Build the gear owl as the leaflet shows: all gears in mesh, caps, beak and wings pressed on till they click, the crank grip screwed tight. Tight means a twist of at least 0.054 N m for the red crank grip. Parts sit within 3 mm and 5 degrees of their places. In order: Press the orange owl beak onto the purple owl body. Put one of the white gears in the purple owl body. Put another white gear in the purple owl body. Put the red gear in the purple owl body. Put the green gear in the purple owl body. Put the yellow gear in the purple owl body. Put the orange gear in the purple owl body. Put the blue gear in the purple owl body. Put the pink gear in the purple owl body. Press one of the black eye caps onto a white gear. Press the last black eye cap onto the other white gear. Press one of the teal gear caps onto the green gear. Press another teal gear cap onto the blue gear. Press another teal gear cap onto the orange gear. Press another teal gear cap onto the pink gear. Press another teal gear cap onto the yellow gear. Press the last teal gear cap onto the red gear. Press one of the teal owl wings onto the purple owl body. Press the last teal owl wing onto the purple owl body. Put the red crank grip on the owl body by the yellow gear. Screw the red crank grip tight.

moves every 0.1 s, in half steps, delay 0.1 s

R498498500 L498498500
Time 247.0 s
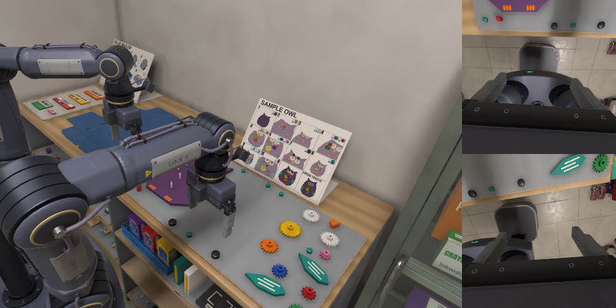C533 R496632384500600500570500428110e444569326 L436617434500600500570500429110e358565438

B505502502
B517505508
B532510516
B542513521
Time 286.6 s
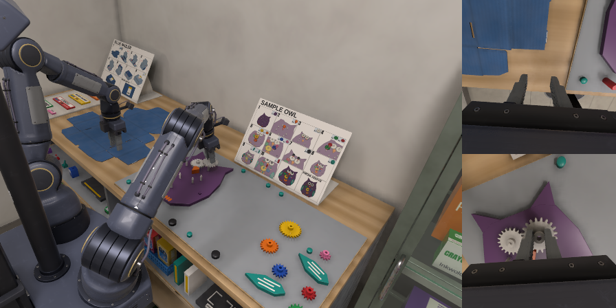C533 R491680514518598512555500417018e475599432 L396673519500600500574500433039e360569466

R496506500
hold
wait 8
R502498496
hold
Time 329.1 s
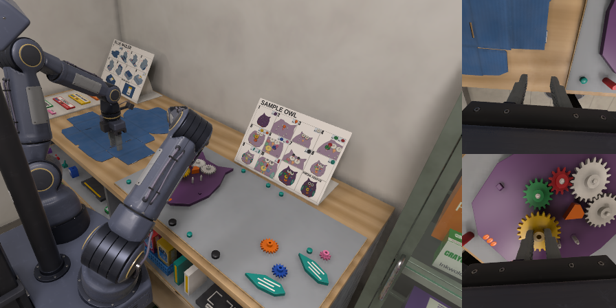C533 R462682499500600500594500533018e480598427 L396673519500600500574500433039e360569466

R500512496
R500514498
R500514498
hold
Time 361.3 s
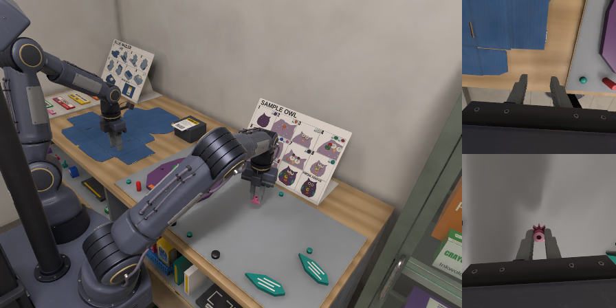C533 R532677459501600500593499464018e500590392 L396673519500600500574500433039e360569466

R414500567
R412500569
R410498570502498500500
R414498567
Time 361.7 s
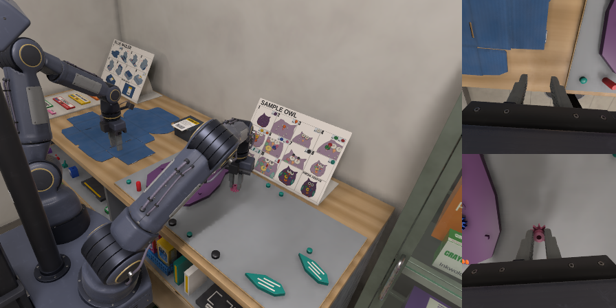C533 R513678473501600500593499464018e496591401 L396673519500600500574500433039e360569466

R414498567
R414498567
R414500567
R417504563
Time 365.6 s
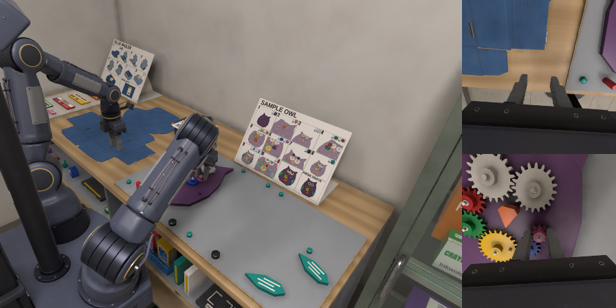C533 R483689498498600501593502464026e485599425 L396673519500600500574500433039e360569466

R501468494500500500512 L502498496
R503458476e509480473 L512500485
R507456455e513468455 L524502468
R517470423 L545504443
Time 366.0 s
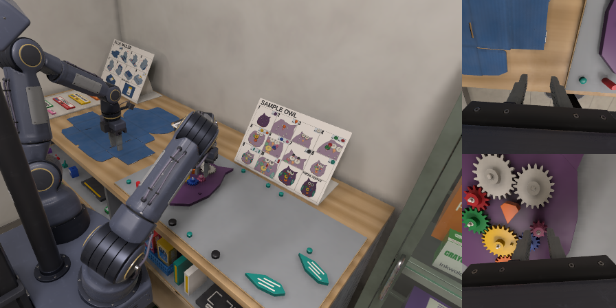C533 R483684496499600501593502464034e485597422 L397673518500600500574500433039e360569466

R519488401 L563506424
R523498388 L572508413
R523500386 L576508410
R523500386500502500500 L577508408
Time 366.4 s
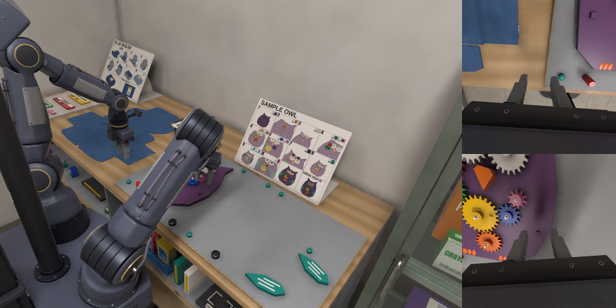C533 R487681478499600501593502464038e488587407 L408675505500600500574500433039e362568464

R523498386 L577508408
R523498388 L574508410
R520498390498500500500 L574510410
R521500386 L577510408
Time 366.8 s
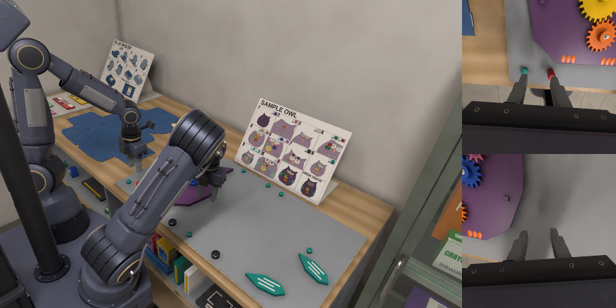C533 R492681455499600501593502463038e488579388 L424677487500600500574500433039e370567462

R523500386 L577508408
R522500390 L574508412e568502467
R521500388498502498500 L576510410
R520506392 L574510412
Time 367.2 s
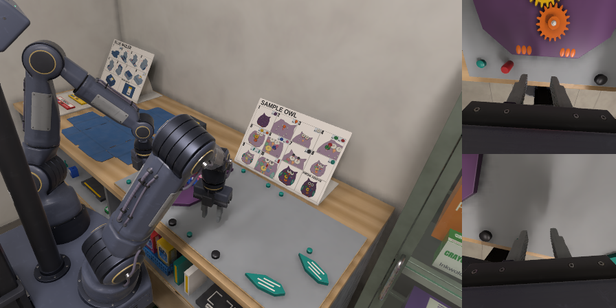C533 R497681432499600501593501463038e482574371 L440679468499600500574501433039e383568457

R517516397 L574510412
R512532425 L574512412
R507542458 L570520417
R502534484 L551532437
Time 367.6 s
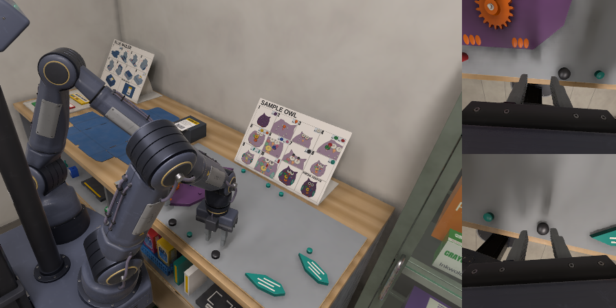C533 R501684412500600501593500462038e476572361 L456681450499600500574501433039e398570448

R499516494 L530542465
L510532485
L500516496
L498502500
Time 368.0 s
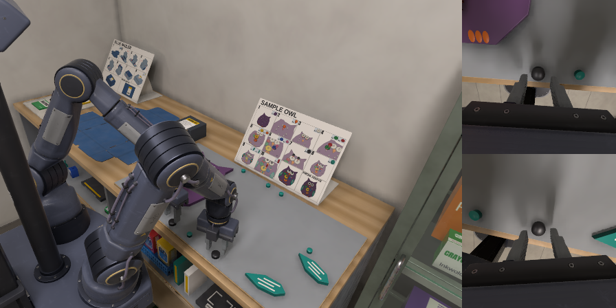C533 R501689410500600500593500462038e478573362 L464689441499600500574501433039e408575443

hold
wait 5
R496500502 L496500504
L494500503
hold
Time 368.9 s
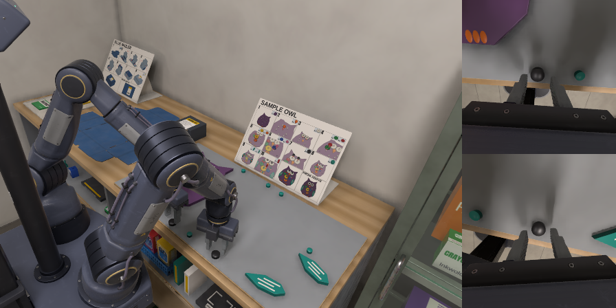C533 R501689410500600500593500462038e478573362 L464689441500600500574500433039e409575443

hold
hold
L498516502500500498500
L498532502500498498500
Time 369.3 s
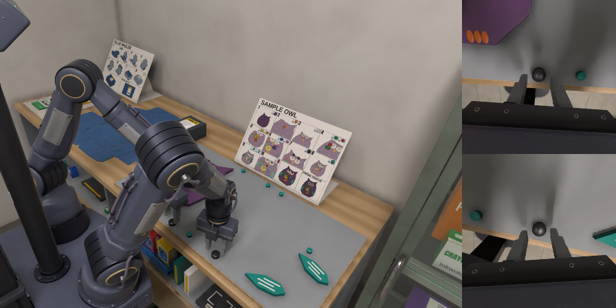C533 R501689410500600500593500462038e478573362 L463689441500600500574500433039e408575444

L498532502
L500520502
hold
L498502500
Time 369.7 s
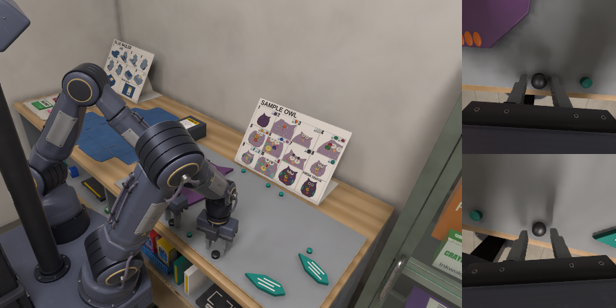C533 R501689410500600500593500462038e478573362 L464695441500600500575500434039e412577443

hold
L496498500500500500462
L498498500
hold
hold
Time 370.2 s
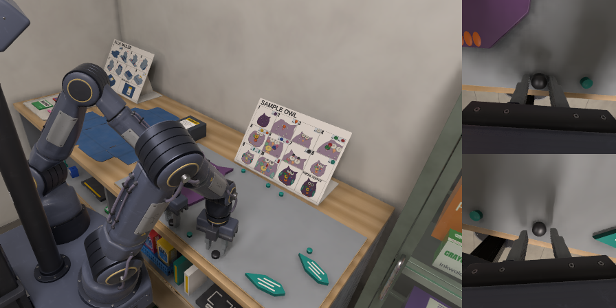C533 R501689410500600500593500462038e478573362 L464695441500600500575500434027e412577443

hold
hold
L496492500
L496480500
L498462504
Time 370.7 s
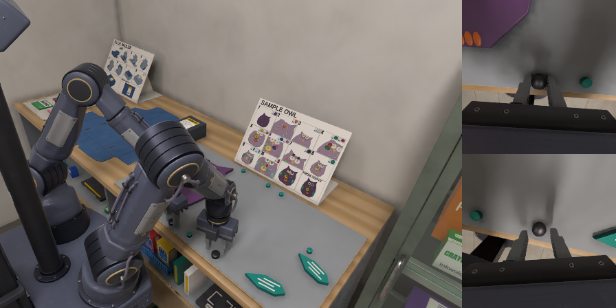C533 R501689410500600500593500462038e478573362 L463694441500600500575500434026e412577443

L501444512
L504440535
L509444565
R498498502 L514458590
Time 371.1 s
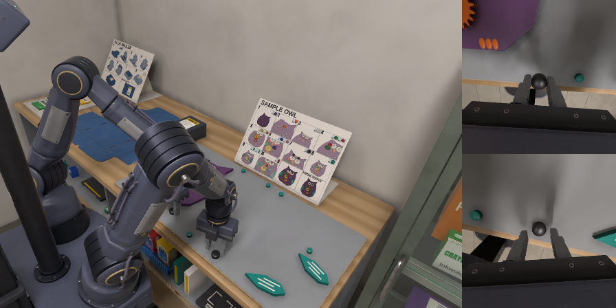C533 R501689410500600500593500462038e478573362 L464684446501600500575499434026e406574445

L517476602
L516490606
L516498606
L516500608
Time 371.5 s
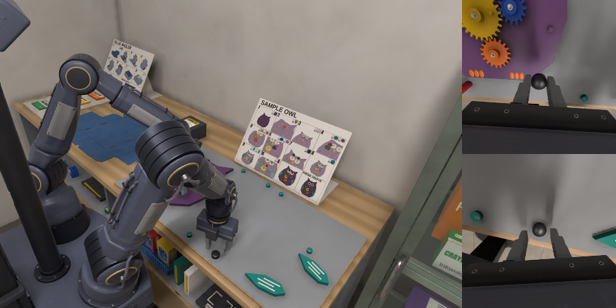C533 R501689410500600500593500462038e478573362 L468679467500600499575499434026e405574455

L516500608
L516500606
L516498606
L516498606
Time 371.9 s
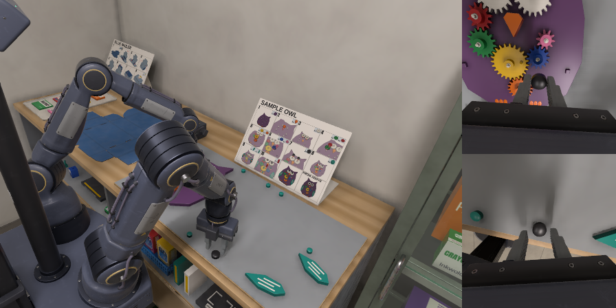C533 R501689410500600500593500462038e478573362 L472679489500600499575499434026e408579465

L518498609
L517500604
L516500606
L514508590
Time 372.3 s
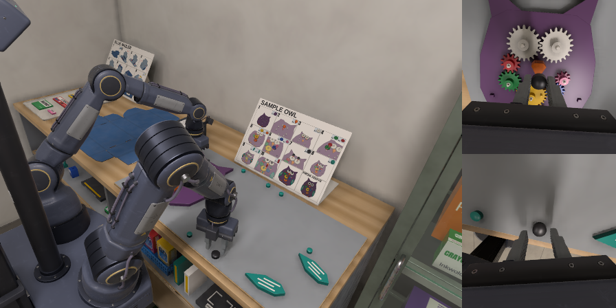C533 R501689410500600500593500462038e478573362 L476679512500600499575499434026e413587475

L509520565
L506524539
L502516514
L500506502
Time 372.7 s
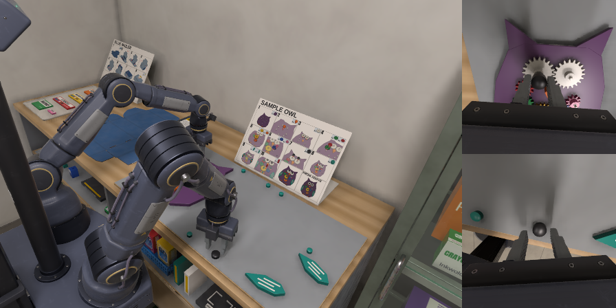C533 R501689410500600500593500462038e478573362 L478683524500600499575499434026e417596483

hold
hold
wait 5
L496502500502502500500
L496506500
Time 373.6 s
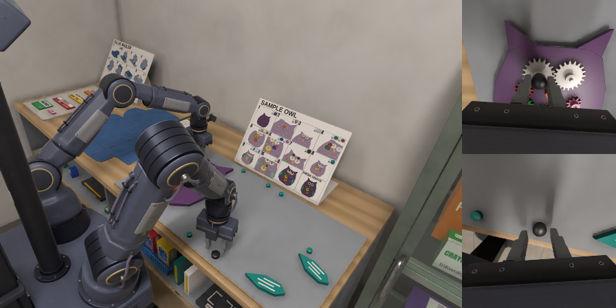C533 R501689410500600500593500462038e478573362 L478684524501600500575499434026e417596483

L496510500502500498500
L498512500
L498514500
L498516498
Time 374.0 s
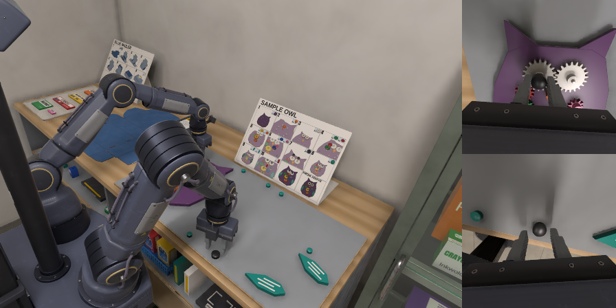C533 R501689410500600500593500462038e478573362 L478686524501600501575500433026e417596483

L498518498
L498520500
L498520500
L496518500
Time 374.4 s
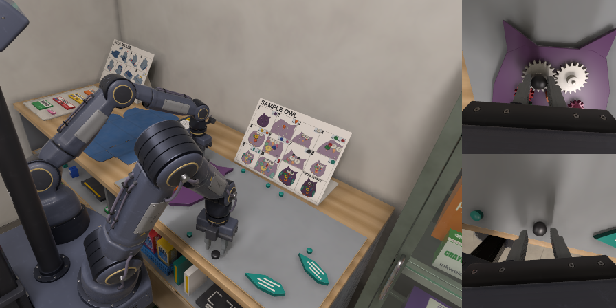C533 R501689410500600500593500462038e479573362 L478686524501600501575500433026e418597483

L496508500
L496496500
L496494500
hold
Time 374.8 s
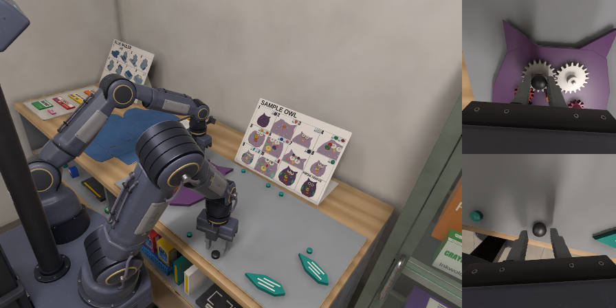C533 R501689410500600500593500462038e479573362 L478686524501600501574500433026e417597483

hold
hold
hold
R498516498
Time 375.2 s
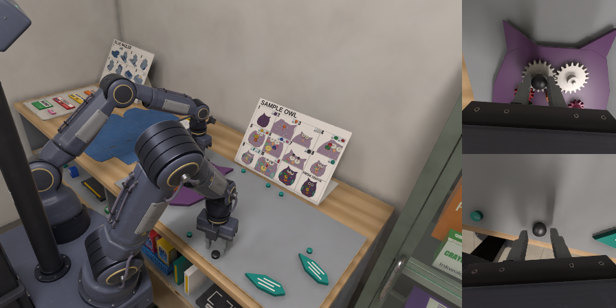C533 R501689410500600500593500462038e478573362 L478686524501600501575500433026e417596483

R500530500
R500530500
R498520500
R496510498
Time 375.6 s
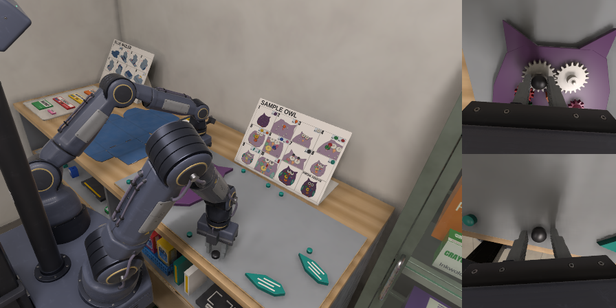C533 R502694410500600500593500462038e482574365 L477686524501600501575500433026e417596483

hold
hold
R498498500500502500462 L500494498500502500510
L498494498500502500508
hold
